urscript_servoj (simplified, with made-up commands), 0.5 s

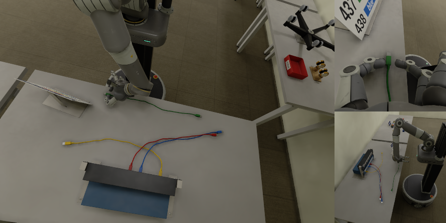R joints 4 57 22 128 124 -74 111, 375 -84 18, -13 -71 -69, -99 7 11, 22, tips 0 -24 158, 30 124 157, 0 22 160, -30 125 157. Torso joints 767. Base. Camera 801 163 820, -42 12 -90, -11 98 18
servoj([0.0759, 0.9905, 0.3796, 2.2263, 2.1668, -1.2954, 1.9352])
rq_move(217)
set_thumb([0.000, -0.024, 0.158])
set_index([0.030, 0.124, 0.157])
set_middle([0.000, 0.022, 0.160])
set_ring([-0.030, 0.125, 0.157])
set_torso([0.767])
set_base([0.000, 0.000, 0.0000])

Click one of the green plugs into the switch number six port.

servoj([0.0762, 1.0088, 0.3724, 2.2196, 2.1511, -1.2915, 1.9443])
rq_move(220)
set_thumb([0.000, -0.022, 0.158])
set_middle([0.000, 0.020, 0.160])
set_ring([-0.030, 0.124, 0.157])
set_base([0.000, 0.000, -0.0001])
